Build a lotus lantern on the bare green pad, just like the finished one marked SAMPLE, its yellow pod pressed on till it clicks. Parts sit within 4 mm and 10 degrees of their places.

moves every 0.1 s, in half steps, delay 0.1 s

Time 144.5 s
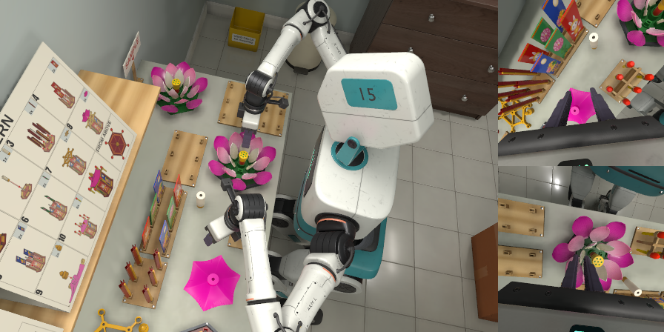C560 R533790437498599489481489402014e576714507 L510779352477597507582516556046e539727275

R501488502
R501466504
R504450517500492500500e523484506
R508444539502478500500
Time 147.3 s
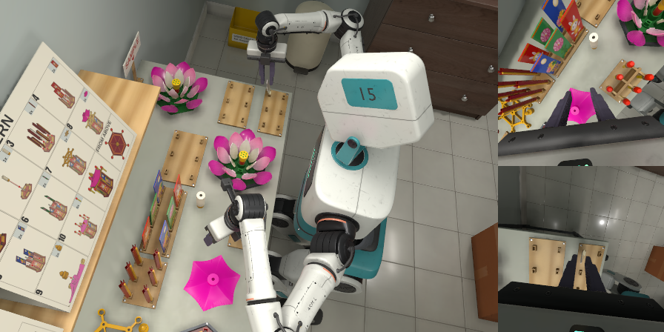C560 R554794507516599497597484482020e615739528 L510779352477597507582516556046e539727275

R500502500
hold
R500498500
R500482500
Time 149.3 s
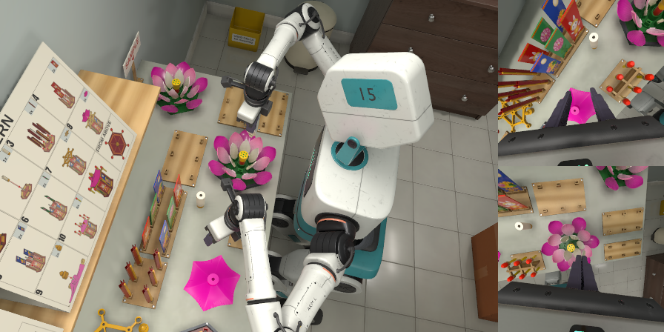C560 R533761429505599510540489591002e565707491 L510779352477597507582516556046e539727275

R478562426500464502500
R486590459500480502500
R495604486
R498586500e485532511
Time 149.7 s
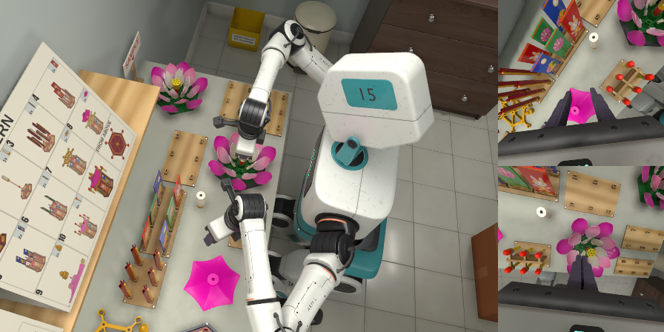C560 R530776415503599512518487598002e554711478 L510779352477597507582516556046e539727275

R500554502
R500524500
hold
hold
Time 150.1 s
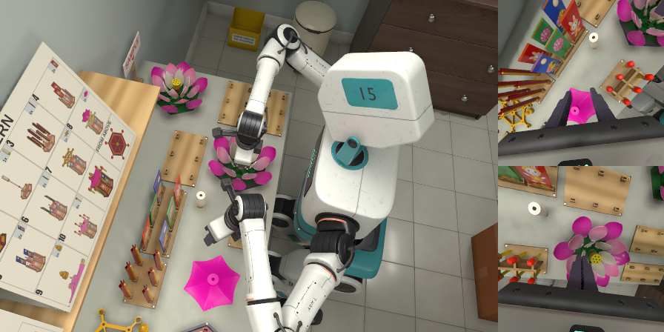C560 R529787416502599512519488598002e552716479 L510779352477597507582516556046e539727275

hold
R500500500
R500504500
R500508500
R500512500
R500516500
R500516500
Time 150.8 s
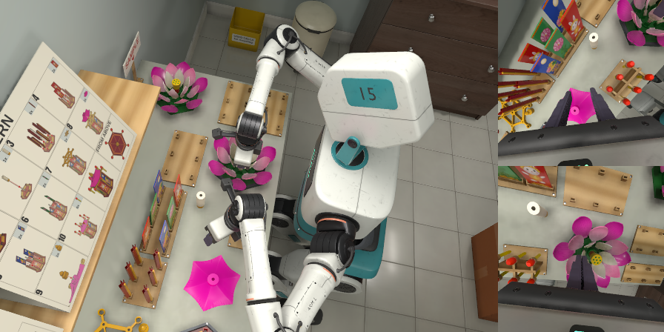C560 R529788416502599512519488598002e551717479 L510779352477597507582516556046e539727275

R500510500
hold
hold
hold
R500500500500500502512
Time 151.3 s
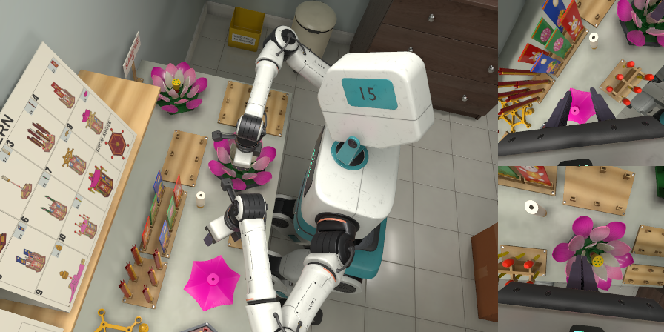C560 R529790416502599512519488598002e551718479 L510779352477597507582516556046e539727275

hold
R500500500500500500500
hold
hold
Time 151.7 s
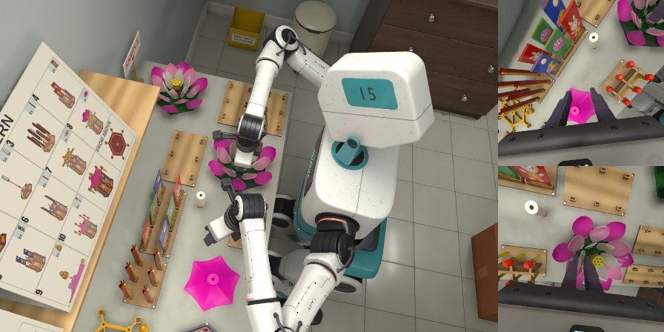C560 R529790416502599511519488598014e551718479 L510779352477597507582516556046e539727275

hold
R500488498
R499466496
R502446509500500502536
R506430533499500504500
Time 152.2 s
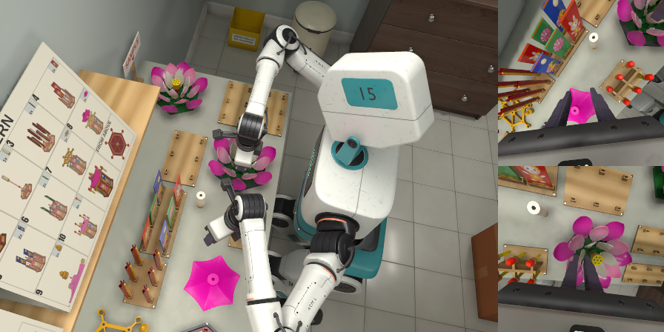C560 R529787415502599512519488598014e552717479 L510779352477597507582516556046e539727275

R513432563498500508500
R520444592498498510500e566484589
R524458609495498511500e583496604
R524464616495500511500
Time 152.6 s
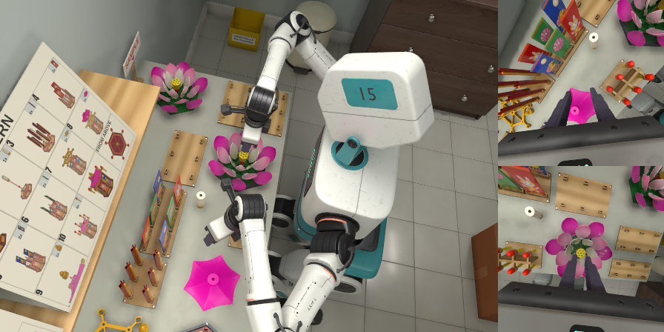C560 R532773428496599510519491598031e562712492 L510779352477597507582516556046e539727275

R524466616497500512500
R524466618497500512500
R523468613497500512500e601532571
R521472604499500510500e595530555
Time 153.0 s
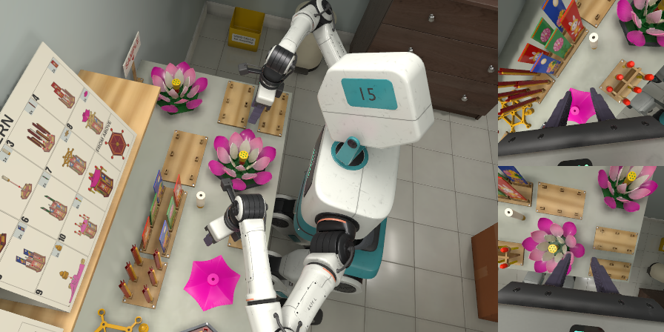C560 R537765453486599505519497598050e583717513 L510779352477597507582516556046e539727275

R516484581500500508500
R508506548
R503516521
R500510506502500500500
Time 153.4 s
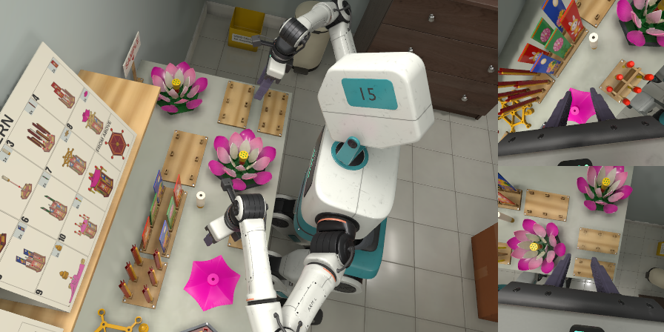C560 R541762471480598503519500598050e599724522 L510779352477597507582516556046e539727275

hold
R500500500500500500500
hold
hold
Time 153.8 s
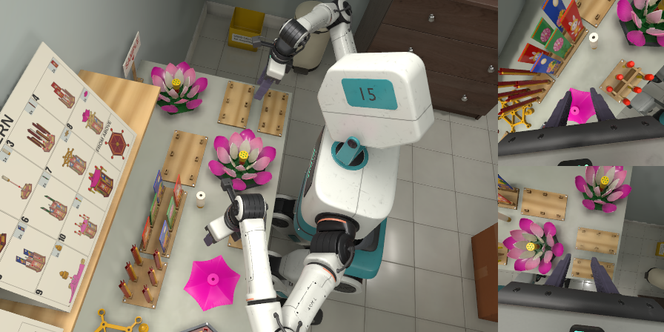C560 R541763472479598504519500598050e600725523 L510779352477597507582516556046e539727275

hold
hold
hold
hold
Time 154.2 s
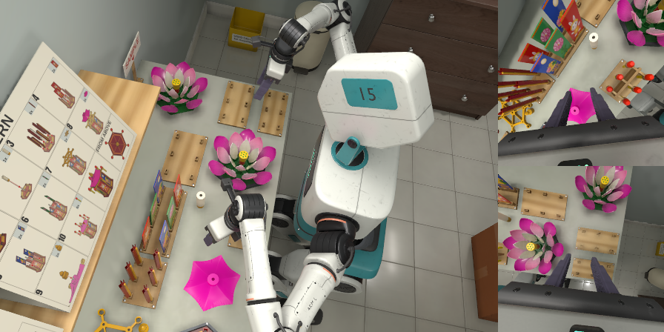C560 R541763472479598504519500598050e600725523 L510779352477597507582516556046e539727275

hold
hold
hold
hold
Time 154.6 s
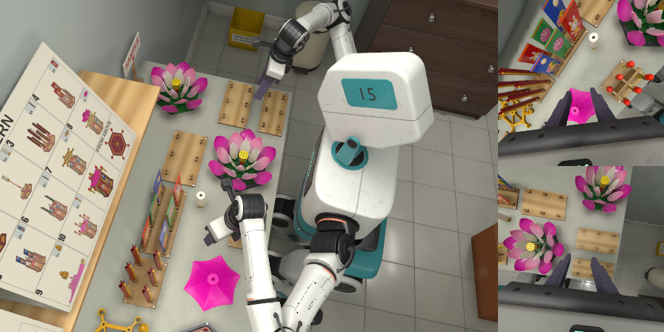C560 R541763472479598504519500598050e600725523 L510779352477597507582516556046e539727275

done
